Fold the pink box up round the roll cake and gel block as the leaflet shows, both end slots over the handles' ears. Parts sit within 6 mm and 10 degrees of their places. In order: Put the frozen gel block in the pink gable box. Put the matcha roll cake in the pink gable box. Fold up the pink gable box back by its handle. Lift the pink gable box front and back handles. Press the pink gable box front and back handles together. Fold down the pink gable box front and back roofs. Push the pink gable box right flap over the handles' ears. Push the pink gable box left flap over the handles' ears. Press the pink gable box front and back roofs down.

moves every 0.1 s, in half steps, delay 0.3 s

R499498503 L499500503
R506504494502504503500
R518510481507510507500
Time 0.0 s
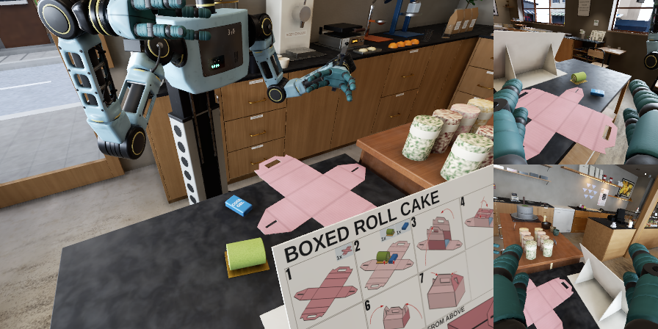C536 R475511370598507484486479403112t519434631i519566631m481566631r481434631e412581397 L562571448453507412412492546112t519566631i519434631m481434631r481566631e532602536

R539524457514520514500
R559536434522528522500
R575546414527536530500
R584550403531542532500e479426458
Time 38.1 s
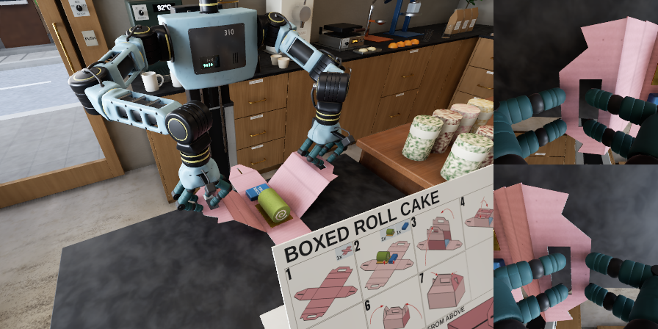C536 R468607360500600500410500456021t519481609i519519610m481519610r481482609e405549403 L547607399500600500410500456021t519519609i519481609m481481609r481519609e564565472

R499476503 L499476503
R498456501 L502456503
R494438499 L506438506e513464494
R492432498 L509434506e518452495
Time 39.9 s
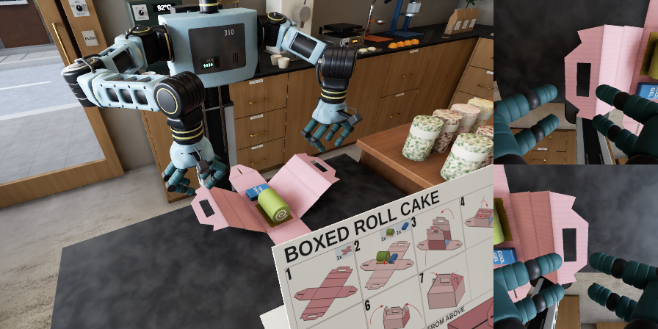C536 R467593359500600500410500456024t519480609i519520610m481520610r481480609e404544403 L548593399500600500410500456073t519545630i519456629m481456629r481544629e568556472

Li500496499m500496499
hold
Rt500498503i500502502m500502502r500498503
Rt500489513i500511512m500511512r500488513 Li500499500m500499500
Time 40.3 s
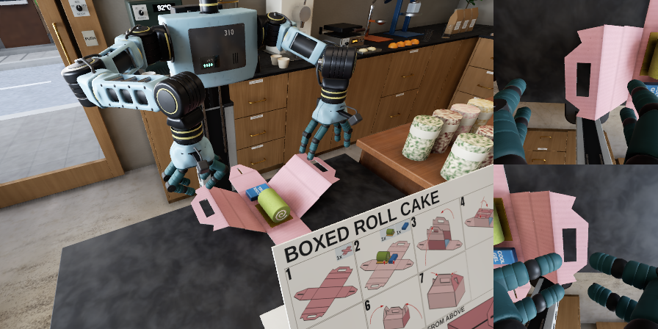C536 R467593359500600500410500456024t519480609i519520610m481520610r481480609e404544403 L548593399500600500410500456112t519565631i519436631m481436631r481564632e568556472

Rt500474520i500528521m500528521r500472521
Rt500464518i500539519m500539519r500461519
Rt500466509i500534510m500534510r500466510
Rt500480502i500519503m500519503r500481503
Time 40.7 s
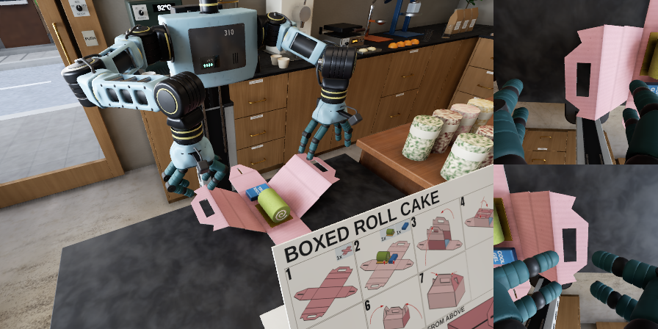C536 R467593359500600500410500456046t519468622i519531621m481531621r481469621e404544403 L548593399500600500410500456112t519566631i519434631m481434631r481566631e568556472

Rt500491499i500510499m500510499r500490499
hold
hold
R497500502501498487500t500512500i500488500m500488500r500511500 L498500511492500510500t500488500i500513500m500512500r500488500
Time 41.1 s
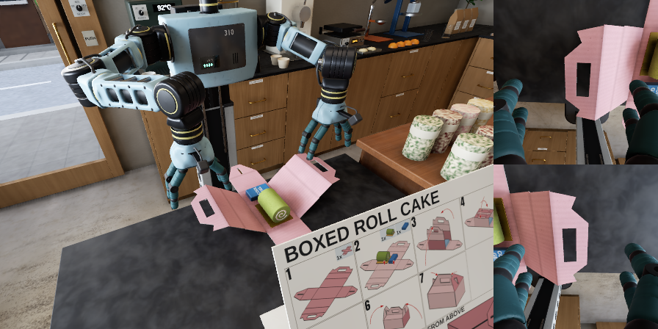C536 R467593359500600500410500456112t519435631i519563632m481563632r481437632e404544403 L548593399500600500410500456112t519566631i519434631m481434631r481566631e568556472

R493500500502496474500i500488500m500488500 L497500524486500522500
R487502499505494453500t500511500i500489500m500489500r500511500 L494502542475502538500t500488500i500512500m500512500r500488500
R484504498507492438500t500511499i500490499m500490499r500510499 L493502558466504549500t500489500i500511500m500511500r500489500
R481506496509492424500t500501500i500499500m500499500r500501500 L491506569459504561500t500498500i500503500m500503500r500497500
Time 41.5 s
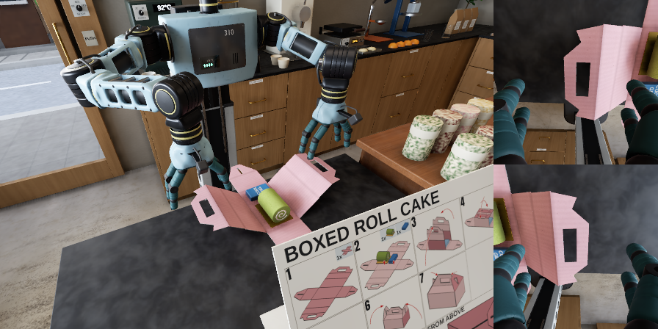C536 R467594359505600501411505455097t519444632i519557632m481557632r481443632e401545403 L548594400496600497410495456098t519557631i519443631m481442631r481558631e570558474

R479510494510490418500t500507501i500489501m500489501r500510501 L490510572455504566500t500492501i500512501m500512501r500488501
R477522491514490416500t500503500i500496500m500496500r500504500 L494522567456504570500t500497500i500504500m500504500r500496500
R480536492519490417500 L498536554457504572500
R487558494525488418500t500500499i500499499m500499499 L499556534458506574500t500495500i500508500m500508500r500492500
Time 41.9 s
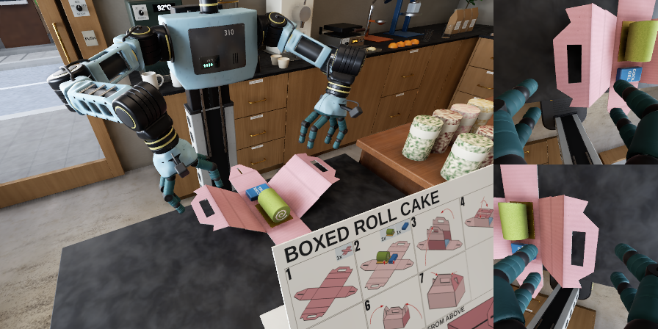C536 R465595358541591507421539452083t519450631i519550632m481550632r481450632e388550408 L546595409467592477416460463081t519549632i519452631m481451632r481549632e579566494

R501570502528486423500t500507500i500488500m500488500r500511500 L492566513461504572500t500501500i500499500m500499500r500501500
R533556517523488441500t500501500i500500499m500500499r500501500 L467552491470504556500t500501500m500499500
R563528533518492459500t500499500i500502500m500502500 L440528471479502541500r500504499
R580490540512496478500 L422492463488500525500m500498499
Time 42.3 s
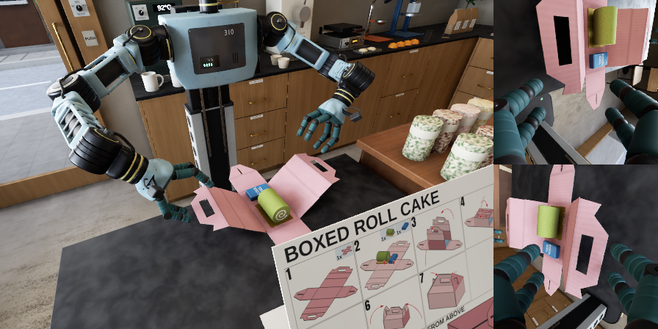C536 R464601358574563522450574455072t519455631i519543631m481543631r481455632e385559412 L544601415434564461438424479069t519544632i519458632m481458632r481542632e580575513

R581462542509498489500i500503500m500503500 L418464463494500513500
R577442540508500502500 L425444466500500507500
R577434535511502512500 L429434466505500504500
R580436533513502520500 L430436463509500503500
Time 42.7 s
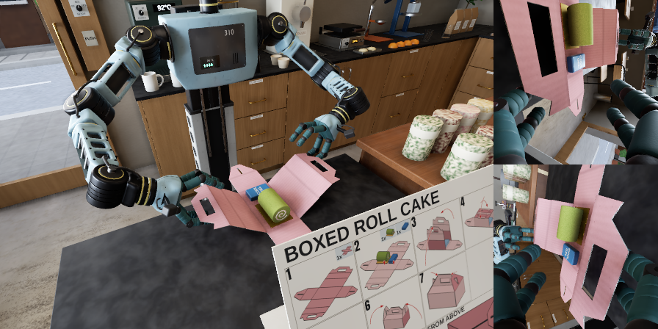C536 R475603363583547529466585460074t519455631i519545631m481545631r481455632e390565412 L533603410424548457453413487075t519546632i519455632m481455631r481546631e575581511

R584442533516502523500 L426442461509500503500
R591454535517502525500e559466470 L422454458511500502500e472498430
R593466539515502526500 L418464456511500502500
R595480542509502525500 L412476455i500500499
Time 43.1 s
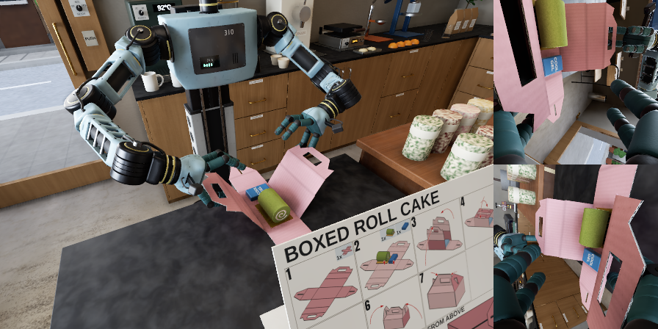C536 R488593368579552532458584466075t519454631i519545631m481545631r481455631e394562409 L522593404422548459455412483075t519546632i519454632m481454631r481546631e573580502

R592492544503502522500 L412488458506498501500
R580500540498502516500 L423498465502498499500
R565504533496500512500 L438504472i500501500
R546506525492500517500 L460504483
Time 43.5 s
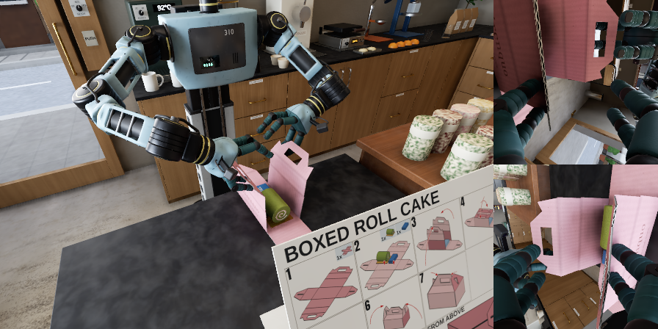C536 R503590374572560535446580472075t519454631i519546631m481546631r481455631e405557405 L508589396422549462456413478076t519546632i519454631m481454631r481546631e567580490

R528508517486500526500
R521508513481500537500
R518510512477500544500 L499500503500500500500
R517512511474500551500 L499500503
